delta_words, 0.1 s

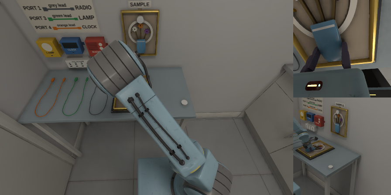R -61 634 499, -2 93 36, 100 1 3, 57. Camera 671, 0 78 62, 100 0 0

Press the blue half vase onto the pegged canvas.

R up 1 tipaway 0 open 10
